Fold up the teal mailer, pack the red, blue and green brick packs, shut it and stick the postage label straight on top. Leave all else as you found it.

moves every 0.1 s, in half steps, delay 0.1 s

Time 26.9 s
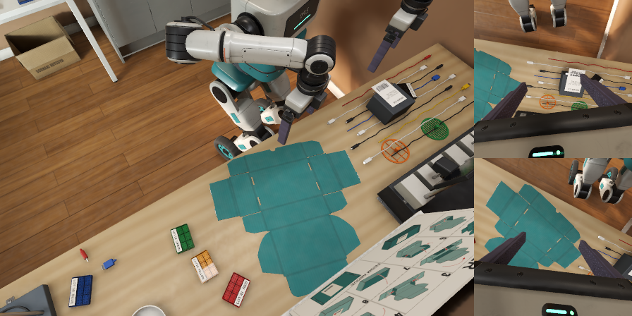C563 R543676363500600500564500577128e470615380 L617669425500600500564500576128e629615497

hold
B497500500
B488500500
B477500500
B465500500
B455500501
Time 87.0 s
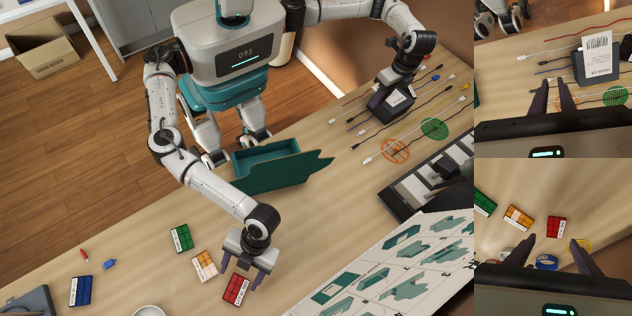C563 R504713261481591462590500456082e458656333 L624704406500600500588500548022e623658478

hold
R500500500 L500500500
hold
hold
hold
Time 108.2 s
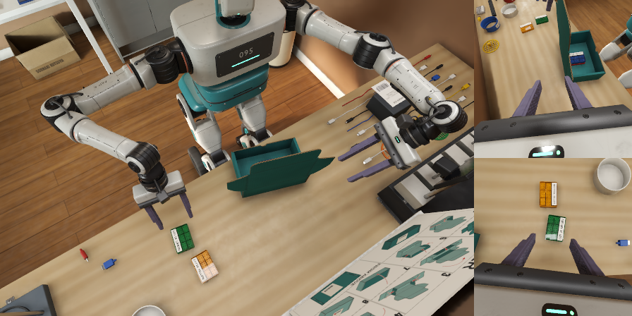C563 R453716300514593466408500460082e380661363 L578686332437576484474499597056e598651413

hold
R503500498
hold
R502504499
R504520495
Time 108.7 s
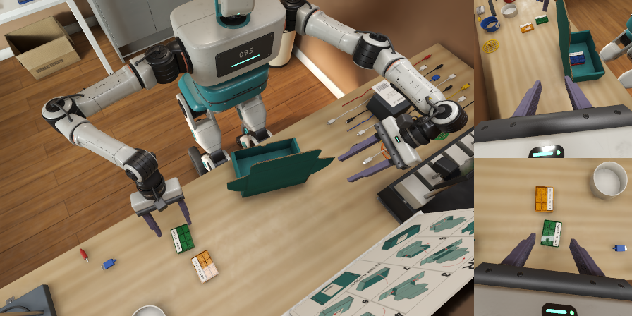C563 R453717297514593466408500460082e381661361 L578686333437576484474499597056e598651413

R508540489500502500500
R511556482
R511564478e512502484
R507556480
R506540485499500498493
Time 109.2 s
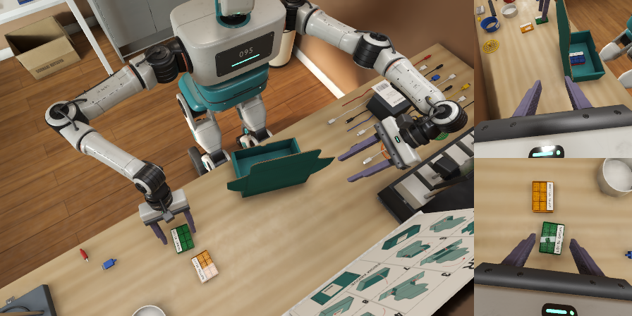C563 R455731292514593466408499461082e384663357 L578686333437576484474499597056e599651413

R503522494
hold
hold
hold
R500500500500500500493
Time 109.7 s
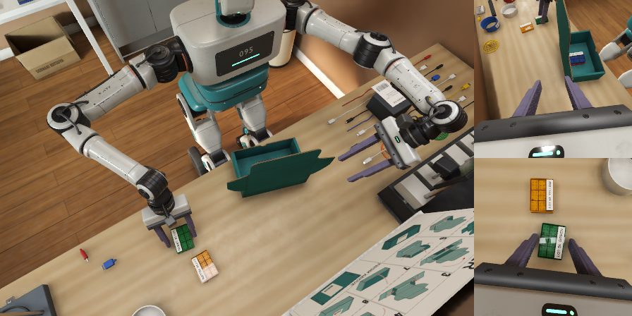C563 R456734291515593465408500461075e384663357 L578686333437576484474499597056e599651413

hold
R500500500500500500493
hold
R500500500500500500493
hold
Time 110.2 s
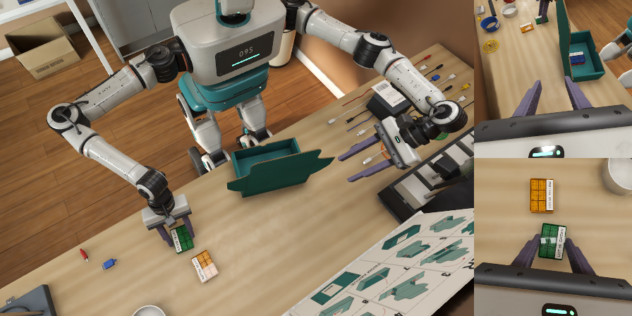C563 R456734291515593465408500461057e384663357 L578686333437576484474499597056e599651413

R500500500500500500493
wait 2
R500494500500500500504
R500470500
R501444506
R503432535503502501500
R509430566503502498500
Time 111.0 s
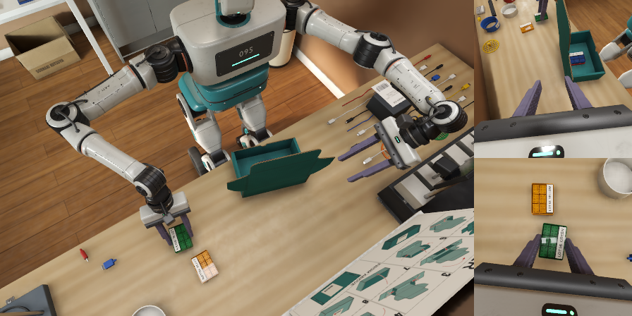C563 R456727292515593465408500461057e384662358 L578686333437576484474499597056e599651413

R513444593507502496500
R514460611509502495500
R517468616507502496500
R526470616510502497500
R548474606514504501500
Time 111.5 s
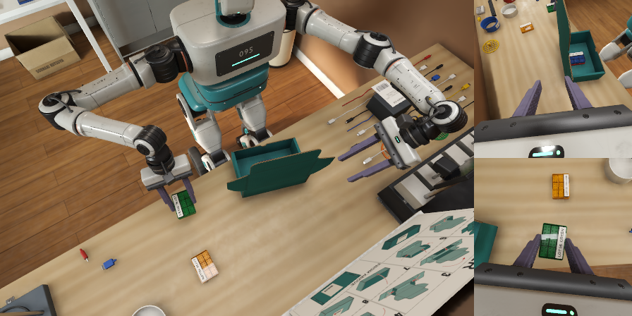C563 R459713317517593469407505463057e378660365 L578686333437576484474499597056e599651413

R570478592518504504500e560482427 Le498500501
R593486567512504505500
R608494545500504504500
R617504533491504500500
R618506526485506497500e641474428
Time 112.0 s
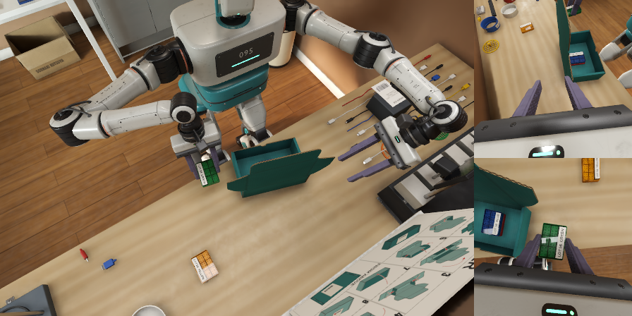C563 R483708340513596475405504468057e406654341 L578686333437576484474499597056e598651413

R619504525486506496500e646474446
R619502525493504499500e650478464
R617502524496504500500e647480484
R613502522496504500500
R596502520496504500500
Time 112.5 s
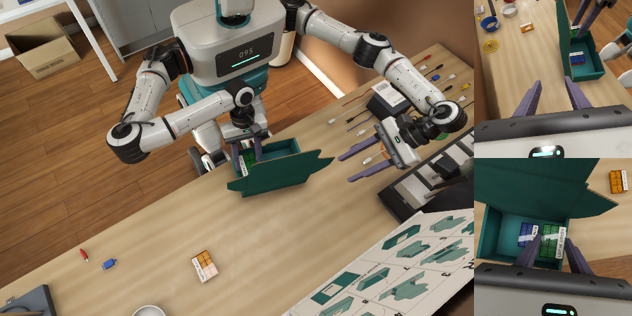C563 R516709347511593466404501473057e447647333 L578686333437576484474499597056e598651413

R572502515
R540500505
R512500500500500500500
hold
R500500500
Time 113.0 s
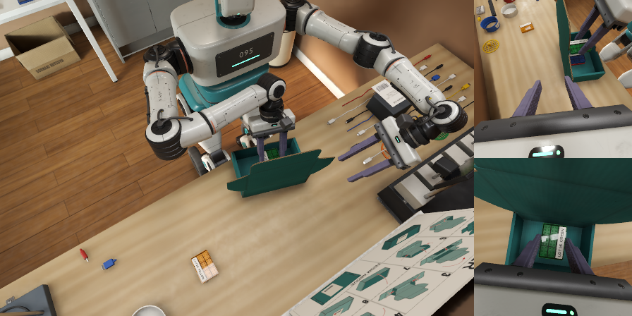C563 R529709350509593464403500474057e459647335 L578686333437576484474499597056e598651413

R500502500
R499518498
R497538499
R497554499
R499562498
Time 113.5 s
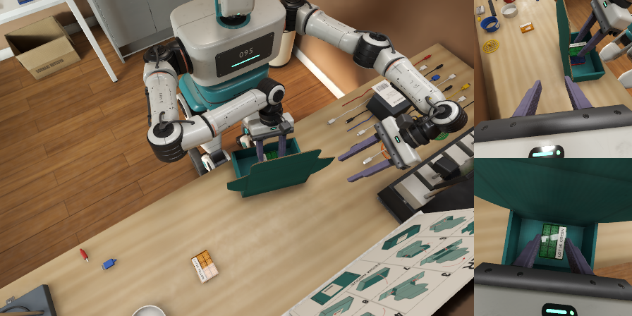C563 R529715350509593464403499474057e459649335 L578686333437576484474499597056e598651413

R500552500
R501536502499500498517
R500518500
R500506500
hold
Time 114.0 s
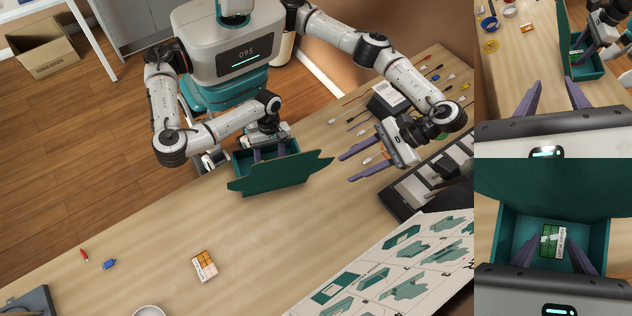C563 R529725350510593463403500474074e459656334 L578686333437576484474499597056e598651413

R498494501
R497468499
R493440499503496501500
R466424501509482504500
R432424501516468507493
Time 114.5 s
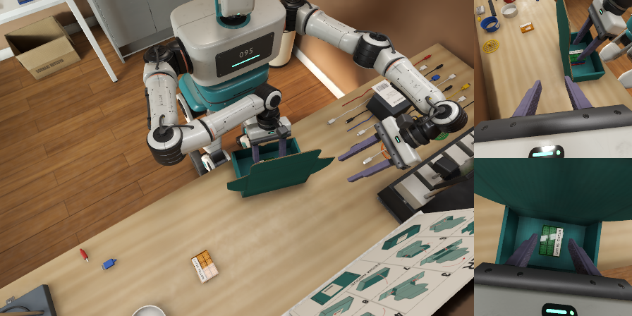C563 R527716350510593466404500471074e457653334 L578686333437576484474499597056e598651413

R404444501521456509500
R385466500524446510500
R379474497524440510493
R382474490522438506500e355516540
R400474473517436493493
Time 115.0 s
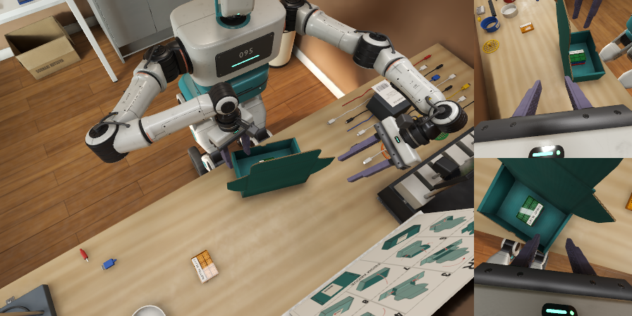C563 R498703349514599490429503430062e422651335 L578686333437576484474499597056e598651413

R417472457512434480500
R432472444506434469493
R447472438503436464500
R475478434494438460493
R507486430484440454500
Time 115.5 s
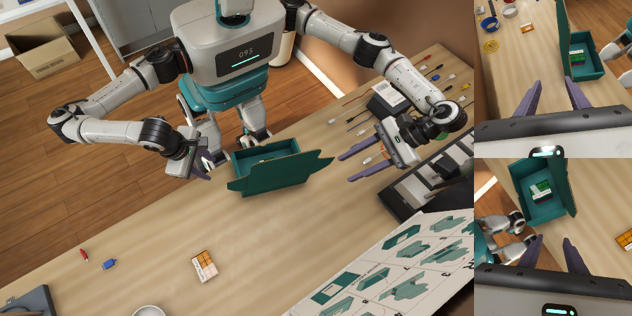C563 R479695333542590514492519402041e387660354 L578686333437576484474499597056e598651413

R531494437479448454493
R545500450478462460500
R535502469483478473493
R515500487
hold
